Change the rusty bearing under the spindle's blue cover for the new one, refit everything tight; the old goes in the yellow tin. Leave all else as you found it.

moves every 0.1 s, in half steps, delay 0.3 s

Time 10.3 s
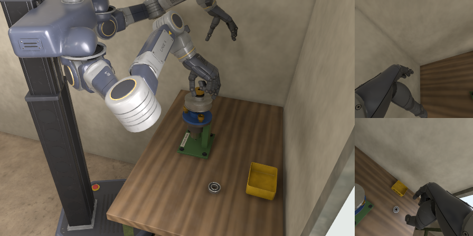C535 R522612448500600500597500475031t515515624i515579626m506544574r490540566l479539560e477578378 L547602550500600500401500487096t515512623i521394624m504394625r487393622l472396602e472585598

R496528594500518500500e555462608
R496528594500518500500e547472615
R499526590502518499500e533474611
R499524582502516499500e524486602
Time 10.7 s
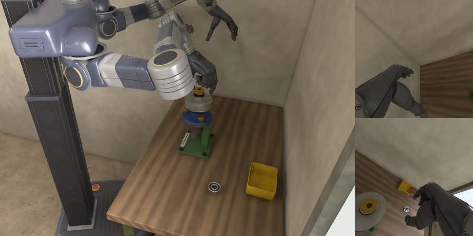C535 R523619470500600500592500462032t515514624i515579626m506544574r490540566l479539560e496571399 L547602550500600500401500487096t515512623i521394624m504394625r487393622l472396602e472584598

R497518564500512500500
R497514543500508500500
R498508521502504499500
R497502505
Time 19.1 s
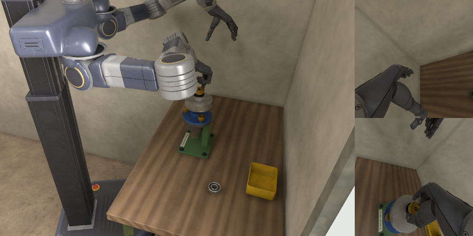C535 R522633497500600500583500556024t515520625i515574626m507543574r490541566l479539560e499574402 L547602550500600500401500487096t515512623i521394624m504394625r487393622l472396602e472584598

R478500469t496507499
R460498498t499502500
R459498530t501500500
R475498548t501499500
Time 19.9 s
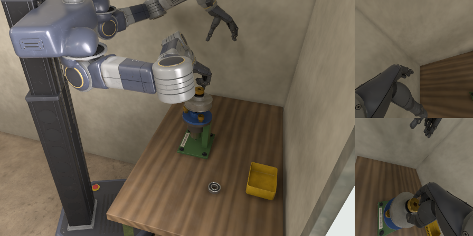C535 R520633495500600500583500556025t515520624i514577626m507543574r490541566l479539560e497574400 L547602550500600500401500487096t515512623i521394624m504394625r487393622l472396602e472584598

R513498450t495505500i499502500
R486500462t495507500
R459500490t498503500
R456498520t500501500e510488518
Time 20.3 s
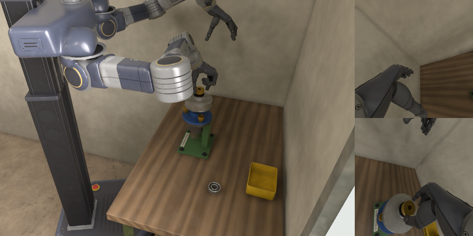C535 R526633492500600500583500556027t517516625i515573625m507543574r490541566l479539560e497574400 L547602550500600500401500487096t515512623i521394624m504394625r487393622l472396602e472585598

R470498545t501499500
R490498549t501499500i502492500
R520498529i503490500
R537498499i501495500
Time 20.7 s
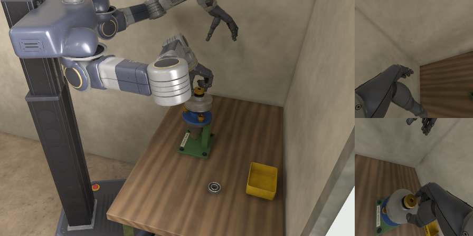C535 R521633491501600500583499555027t514521625i513582625m507543574r490541566l479539560e495573396 L547602549500600500401500487096t515512623i521394624m504394625r487393622l472396602e472584598

R534500468i500499500
R520500452t497505499i500501500e475498462
R494500456t495508499e475498460
R467500481i500501500e487500479
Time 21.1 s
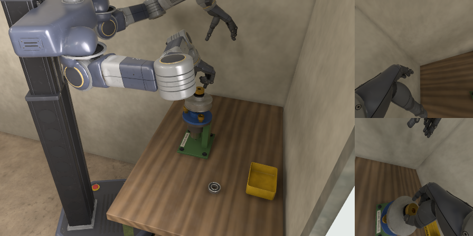C535 R524633496500600500583500556029t519514625i516572625m507543574r490541566l479539560e499574402 L547602550500600500401500487096t515512623i521394624m504394625r487393622l472396602e472584598

R456498514t500501500e506494513
R467498536e521494533
R485498551t501499500e529498545
R508500537i502490499
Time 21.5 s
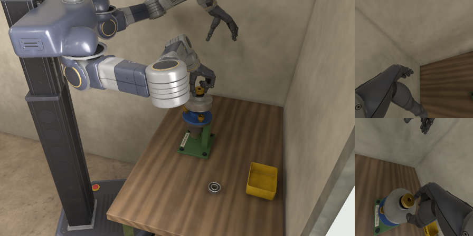C535 R522633489500600500583499555024t514521624i515576626m507543574r490541566l479539560e494574395 L547602549500600500401500487096t515512623i521394624m504394625r487393622l472396602e472584598

R534498508i501493499
R537498478i500499500
R525498454
R504500453t495507500e474500458
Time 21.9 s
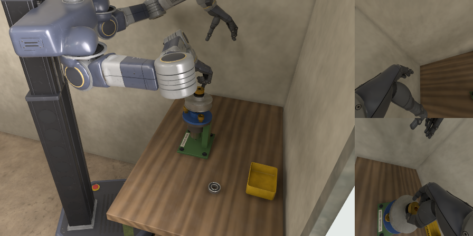C535 R522633497500600500583500556024t515520624i515573625m507543574r490541566l479539560e499573402 L547602550500600500401500487096t515512623i521394624m504394625r487393622l472396602e472584598

R473500473t496507499i500501500e481492474
R457498503t499502500
R462498531
R477498547t501498500i501496500
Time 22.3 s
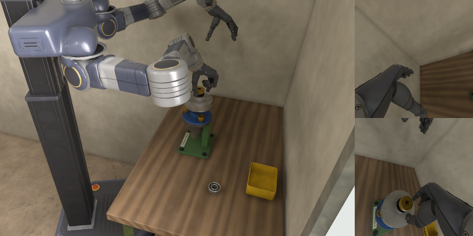C535 R525633489500600500583500556024t515520624i515573625m507543574r490541566l479539560e495574396 L547602549500600500401500487096t515512623i521394624m504394625r487393622l472396602e472584598

R504498545t501499500i503490500
R529498518i502491499
R539500484i500497500e493504485
R529500459i499501500e480498469
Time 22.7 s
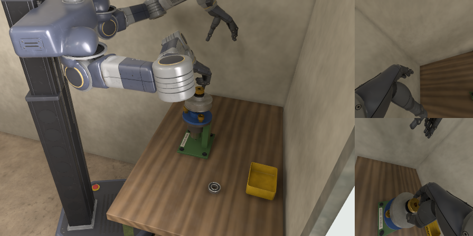C535 R520633495500600500583500556025t515520624i514577626m507543574r490541566l479539560e497573400 L547602550500600500401500487096t515512623i521394624m504394625r487393622l472396602e472584598

R509500449t495506500
R483500466t496507499
R459498496t499503500
R457498524t500501500
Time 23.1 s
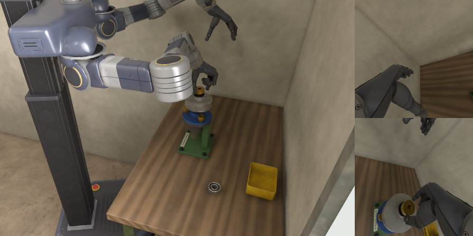C535 R526633492500600500583500556027t517516625i515573625m507543574r490541566l479539560e497574399 L547602550500600500401500487096t515512623i521394624m504394625r487393622l472396602e472584598

R473498546t500499500i501498500
R494498546i502492500e526498542
R522500524i502490499e514498525
R536500495i501496499
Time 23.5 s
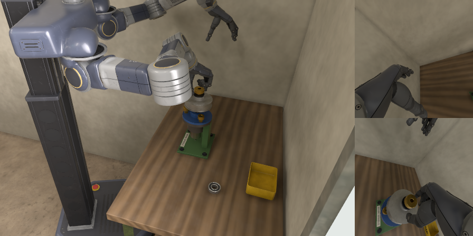C535 R521633492501600500583499555027t515521624i513582626m507543574r490541566l479539560e495573397 L547602549500600500401500487096t515512623i521394624m504394625r487393622l472396602e472584598

R533498466t500501500i500499500
R518498452t497505500i500502501
R491500459t496508500
R473500475t499504500i500501500
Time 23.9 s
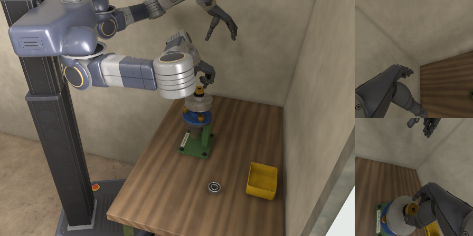C535 R524633495500600500583500556029t518514625i515572625m507543574r490541566l479539560e498573402 L547602550500600500401500487096t515512623i521394624m504394625r487393622l472396602e472584598

Rt500501500
Rt501499500
Rt500499500
Rt500499500i500499500
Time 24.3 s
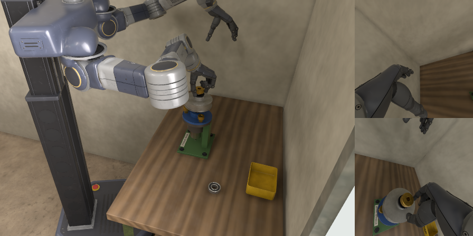C535 R523633488500600501583500556023t515521625i515574626m507543574r490541566l479539560e494574394 L547602549500600500401500487096t515512623i521394624m504394625r487393622l472396602e472584598

hold
R494500502i500499500
R478498517i500499500e510492518
R467498534e520488536
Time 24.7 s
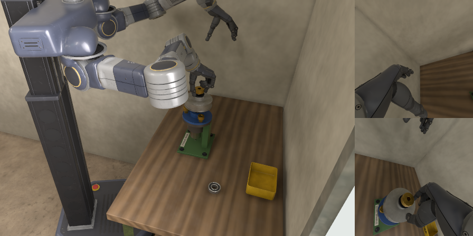C535 R523633488500600500583500556024t515520625i515574625m507543574r490541566l479539560e494574394 L547602550500600500401500487096t515512623i521394624m504394625r487393622l472396602e472584598

R479500546i501495500
R500500546i503489499
R524498517i502490499
R538498488i501498500
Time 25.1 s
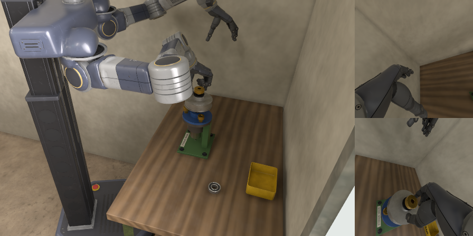C535 R520633492501600500583499555028t515520625i513582626m507543574r490541566l479539560e496573398 L547602549500600500401500487096t515512623i521394624m504394625r487393622l472396602e472585598

R530498461i500502500e482502470
R513500448t496506499
R484500463t495507499
R460498492t499503499
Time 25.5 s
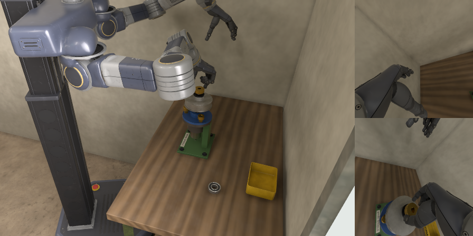C535 R525632495500600500583500556029t519513625i516571625m507543574r490541566l479539560e498574402 L547602550500600500401500487096t515512623i521394624m504394625r487393622l472396602e472584598

R459498523t500501500
R470498545t501499500e526492544
R494500546i502492500e525494547
R520500529i502490500
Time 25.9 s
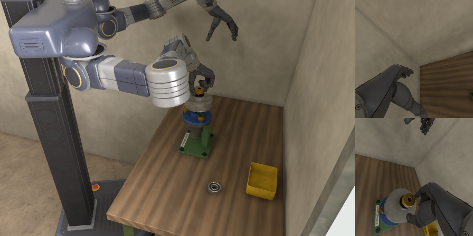C535 R522632489501600500583499555025t514521624i514578625m507543574r490541566l479539560e494574395 L547602549500600500401500487096t515512623i521394624m504394625r487393622l472396602e472584598

R534498495i500496500
R536498468i499500500
R518498452t497504500i500502500
R492500456t496508500
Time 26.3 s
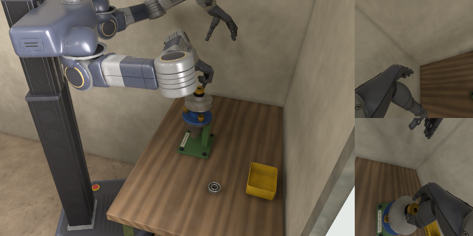C535 R523633497500600500583500556025t516518624i516572625m507543574r490541566l479539560e499573403 L547602550500600500401500487096t515512623i521394624m504394625r487393622l472396602e472584598

R465500484i500501500e487490485
R454498514t500501500
R468498537t500499500
R485500551i502493500
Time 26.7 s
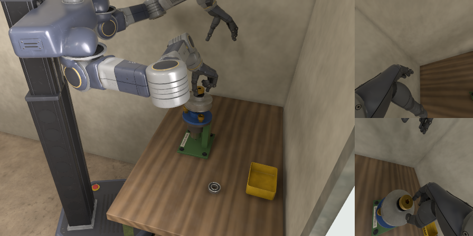C535 R524633489500600501583500556023t515520625i515574625m507543574r490541566l479539560e494574395 L547602549500600500401500487096t515512623i521394624m504394625r487393622l472396602e472584598

R513500534i502489500
R536498508
R535498477i500499500e490502480
R525498452i500501500
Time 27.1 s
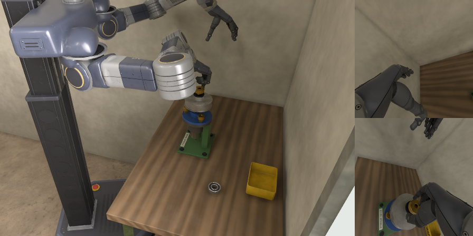C535 R520632496500600500583500556024t515520625i515575626m507543574r490541566l479539560e498573401 L547602550500600500401500487096t515512623i521394624m504394625r487393622l472396602e472584598

R500500454t497507499i500502500
R471500474t498506499
R458498507t500501500
R462496533e519488534
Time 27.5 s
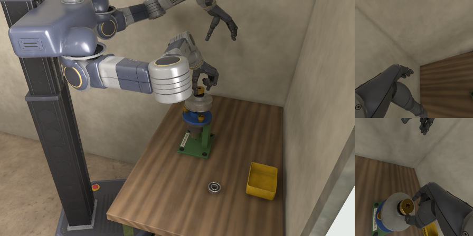C535 R526632490500600500583500556025t515518625i515573626m507543574r490541566l479539560e496573398 L547602550500600500401500487096t515512623i521394624m504394625r487393622l472396602e472584598

R482498548
R504500545i503490499
R528498514i502491499
R538498482i500498500
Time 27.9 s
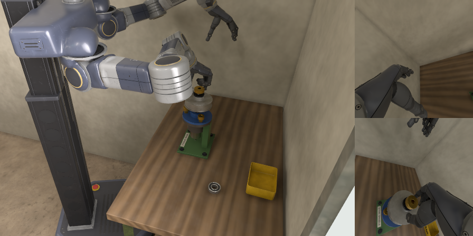C535 R520632493501600500583499555028t515520624i513582626m507543574r490541566l479539560e496572398 L547602549500600500401500487096t515512623i521394624m504394625r487393622l472396602e472584598

R527498458
R509500449t495506499i499502500e473498460 L501500496
R482500468t496507499
R459498496t499502500i500501500
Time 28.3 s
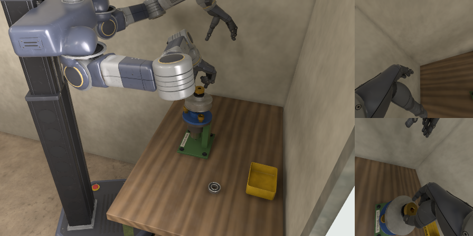C535 R525632494500600500583500556029t519514625i516572625m507543574r490541566l479539560e498574401 L547602550500600500401500487096t515512623i521394624m504394625r487393622l472396602e472584598

R460498527
R473500548t501499500
R497500545i503492500
R522498524i502491500e514500525
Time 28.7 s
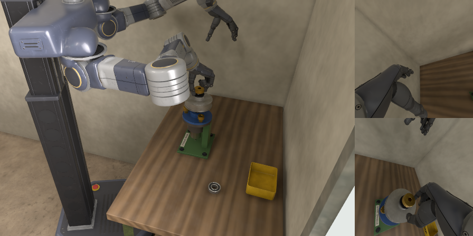C535 R522632489501600500583499555025t514521624i513579625m507543574r490541566l479539560e494573395 L547602549500600500401500487096t515512623i521394624m504394625r487393622l472396602e472585598

R535498491i500497500e497498497
R533498464
R514500452t496505500i499501500
R489500459t496507500i500501500
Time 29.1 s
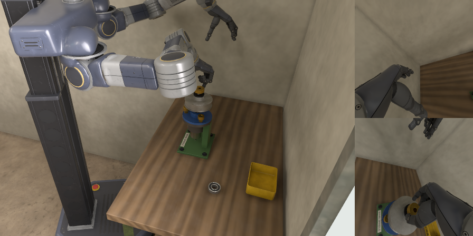C535 R523632497500600500583500556026t516517625i516573626m507543574r490541566l479539560e499573403 L547602550500600500401500487096t515512623i521394624m504394625r487393622l472396602e472584598

R465498488
R455498518t500501500
R469498541e523490541
R487500552t500499500
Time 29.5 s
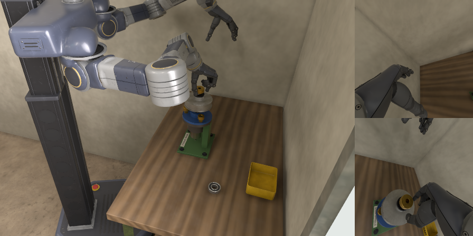C535 R524632488500600501583500556023t515520625i515573626m507543574r490541566l479539560e494573395 L547602549500600500401500487096t515512623i521394624m504394625r487393622l472396602e472584598

R516500531i502490499
R536498501
R533498473i500499500
R523500453i500501500e477502461
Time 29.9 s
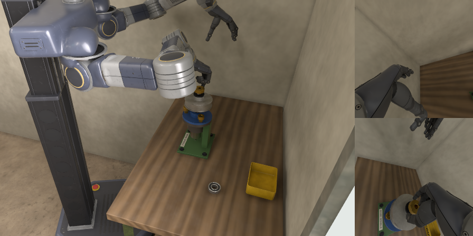C535 R521632497500600500583500556024t515520625i515575626m507543574r490541566l479539560e498572402 L547602550500600500401500487096t515512623i521394624m504394625r487393622l472396602e472584598

R498500454t496508499
R469500476t498505499
R457498511t500501499
R463498537t500499500
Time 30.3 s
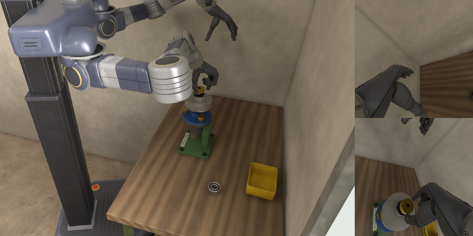C535 R526632490500600500583500556025t515518625i515573625m507543574r490541566l479539560e496573398 L547602550500600500401500487096t515512623i521394624m504394625r487393622l472396602e472584598

R484498549e527494546
R507498542i502490500
R530498509i501493500
R539500477i500499500
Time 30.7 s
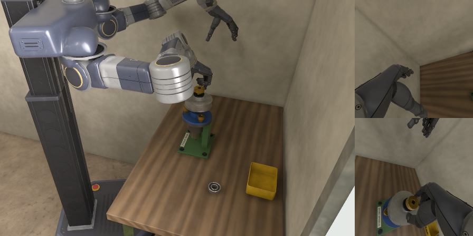C535 R520632493500600501583499555027t515520624i514581625m507543574r490541566l479539560e496573398 L547602549500600500401500487096t515512623i521394624m504394625r487393622l472396602e472584598

R526500456
R506500452t496507499
R487500485t497507499i500501500e490494488
R479498521500506500500t500502500e514494525
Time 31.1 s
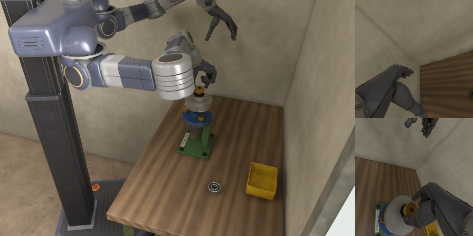C535 R525632494500600500583500556029t518514625i515573625m507543574r490541566l479539560e498573401 L547602550500600500401500487096t515512623i521394624m504394625r487393622l472396602e472584598

R483498524498542501500e533496559
R491500511498580501500e540486582
R499498503499598498500t500499500e540480599
R499498498499600498500
